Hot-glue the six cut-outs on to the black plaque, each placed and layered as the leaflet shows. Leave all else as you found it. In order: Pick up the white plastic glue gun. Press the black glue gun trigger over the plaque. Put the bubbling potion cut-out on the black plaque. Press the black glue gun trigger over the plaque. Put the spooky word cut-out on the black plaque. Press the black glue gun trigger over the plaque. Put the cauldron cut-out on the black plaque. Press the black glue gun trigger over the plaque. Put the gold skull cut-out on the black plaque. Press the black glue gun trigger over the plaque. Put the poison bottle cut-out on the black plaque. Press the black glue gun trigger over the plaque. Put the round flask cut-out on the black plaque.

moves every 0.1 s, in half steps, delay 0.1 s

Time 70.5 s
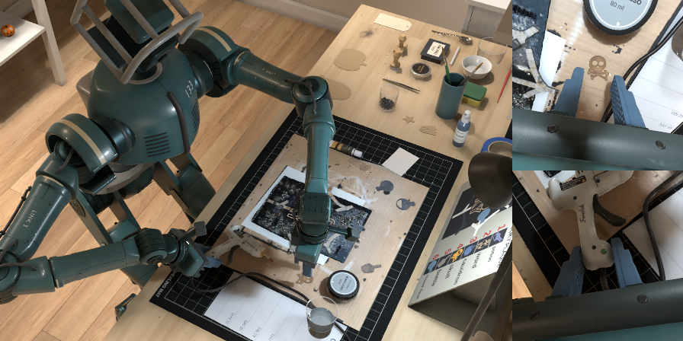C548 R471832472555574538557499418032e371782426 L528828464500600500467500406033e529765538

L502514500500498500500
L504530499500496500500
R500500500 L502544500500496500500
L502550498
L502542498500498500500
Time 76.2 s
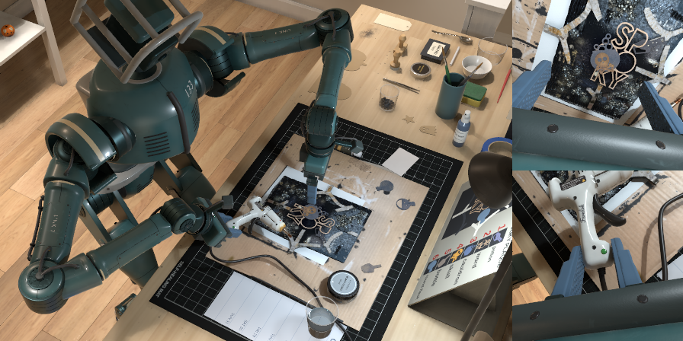C548 R485824490551575543551514415032e397784422 L534816516501600500463500407107e545754590

R559496585516508511500 L506500513500596502500
R561496585516510511500 L506500511500590502500
R559496585516510511500 L506500509500570500500
R556496580516508510500e588510542 L505500505500546500500
R545496561511506506500 L501500504500522500500
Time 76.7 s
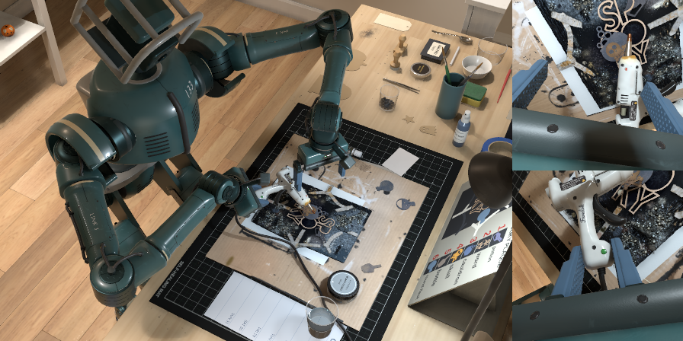C548 R500824512546574549542530414032e429788429 L535816519500600500409500460110e545757593

R529496540509504505500
R513498518
R505498505 L500500498500500500500
hold
L500500500
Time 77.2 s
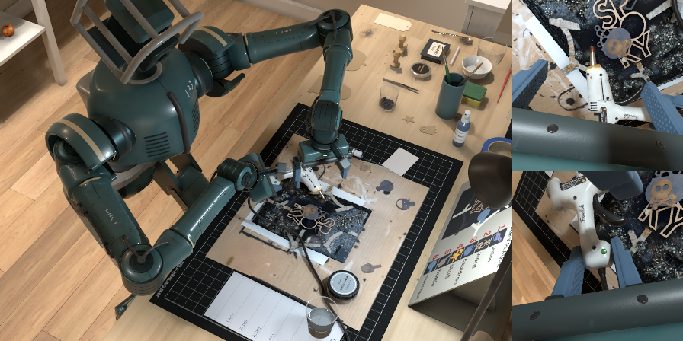C548 R509823524544573553536539416032e439789435 L536816520500600500404500474110e545757593

R500500500 L500504502
R500512498 L500522502
R502524498 L500544502
R502528498 L498568502
R500524500 L499580504e505528493
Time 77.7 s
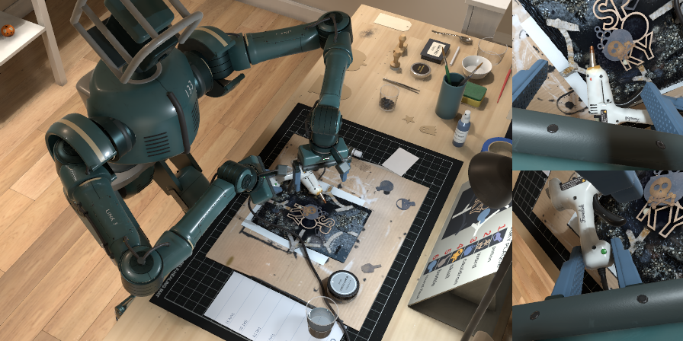C548 R509826524544572553537539416032e439791435 L536821520500600500404500474110e546759593

R500514500 L497566507e503522495
R500504500500500498500 L493540509e501510506
L492516513e500506510
L490498516
L490494516
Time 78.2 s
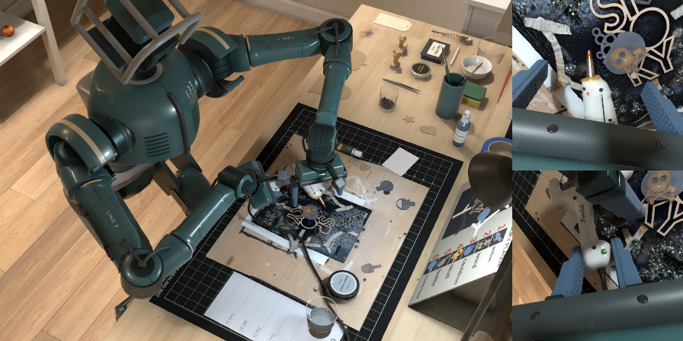C548 R509830524544572553537539416032e438793436 L535835522500600500404500473110e546764594

L492494513
hold
L497498505
hold
hold
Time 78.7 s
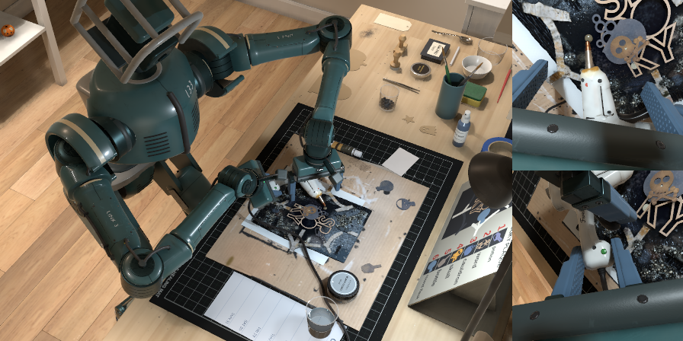C548 R509829524544572553538539416032e438793436 L533834524500600499404500473110e546764596

L502500498
L507498491
L508484485
L511466480500504502460
R500494500 L512444478500510502460
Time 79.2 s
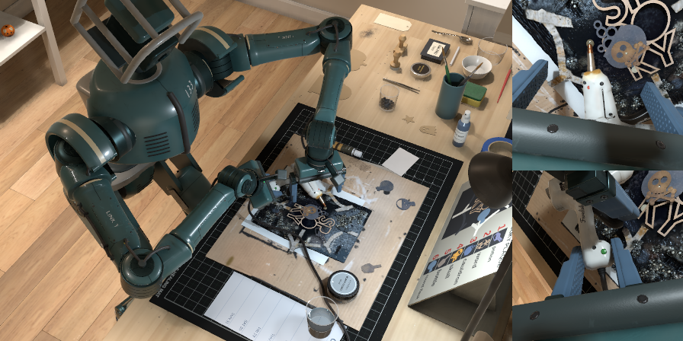C548 R509829524545572553537539416032e438793436 L535833522500600500404500473110e546763595

R500486498 L518434475500518500460
R492474487 L531450456500540500460
R481470473500498500500 L546478435500564500460
R467476451500494500500 L557502417502580502460
R454484433502492500500 L564514408500590500460e494512406
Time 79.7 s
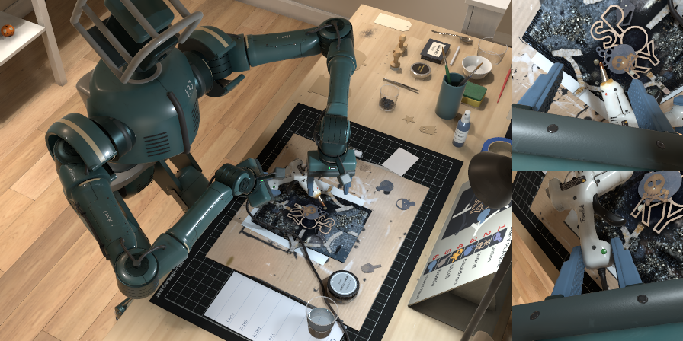C548 R507826522545572553537539415032e436790433 L540821514500600500400500496077e546760586

R448492422502492500500 L567520404500594500460
R446498420500490500500 L567522405500594500462
R449498425500492500500 L561522415500586500500
R454498433500492500500 L554518422498576500500
R460498442500494498500 L547514431498566500500
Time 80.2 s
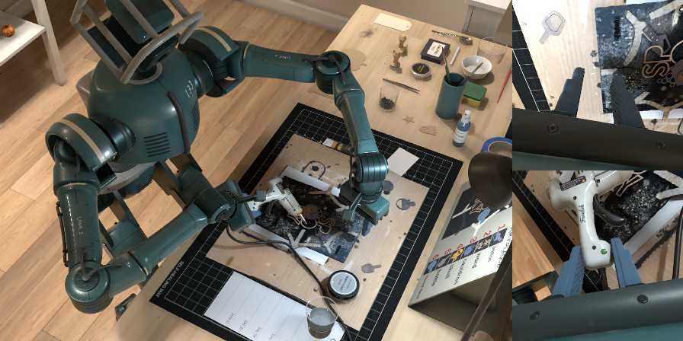C548 R495823503540572556543539419032e412788424 L558825489499600501430499572032e542766559

R470500452500494498500 L539512445500554498500
R476500464500496500500 L531510456500542498500
R484500476 L520506472498528498500
R492500489 L510504486498514498500
R497500496500498500500
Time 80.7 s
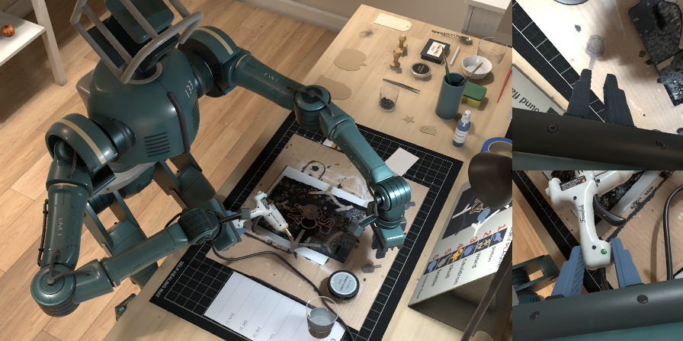C548 R485822489538572558547539421032e398787422 L569828474499600500476500597016e529772537

hold
hold
hold
L504514499
L506530497500502500500
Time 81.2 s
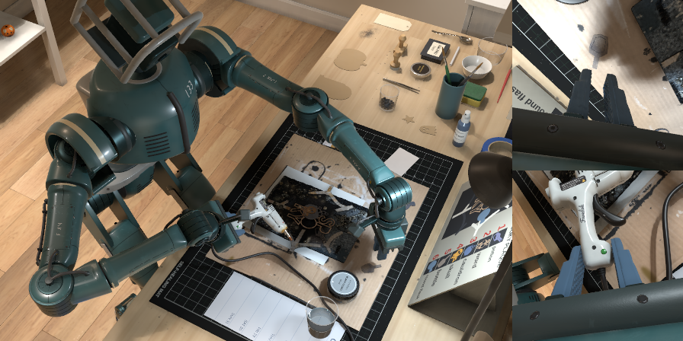C548 R485822488537572558548539421032e398787422 L569828473500600500478500598016e528772536

L506544497
R500498500 L506548497e459534462
L502540500e455532459
Re500492498 L498528500e469522473
L500516502e502508502
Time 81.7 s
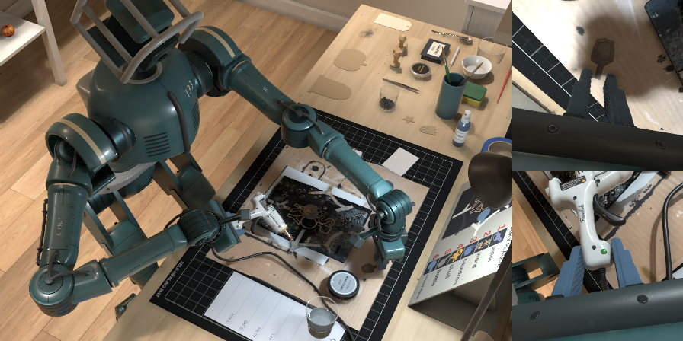C548 R485822488537573558548539421032e398787422 L571839473500600500479500598016e520779528

L500510502e528500524
Le526498520
L498502500
hold
hold
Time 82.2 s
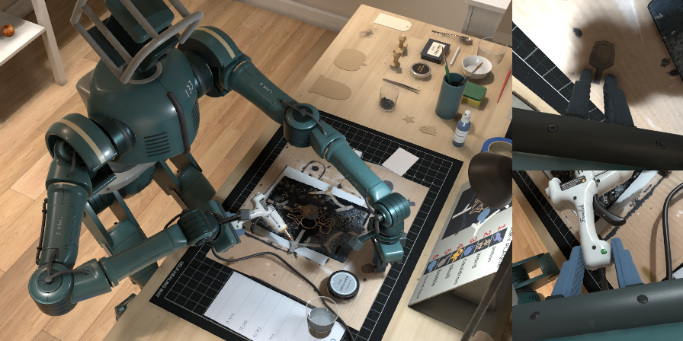C548 R485822488537572558548539421032e398786422 L571841473500600500479500598016e524780532

L498500500
L498500500500500502484
hold
hold
hold
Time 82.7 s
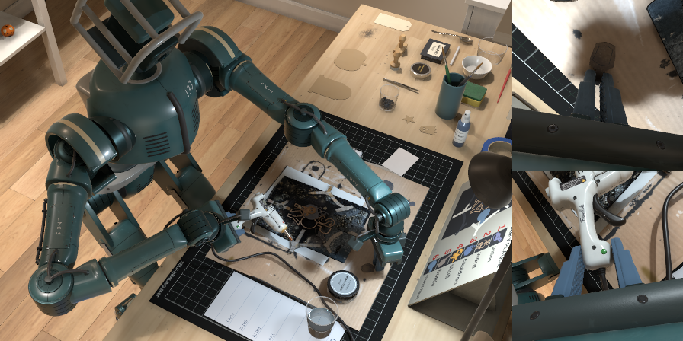C548 R485822488537572558548539421032e398786422 L570841473500600499479500598007e524780532

L502498500
L502490500
L502482498
L501476504
L494476513502502500500
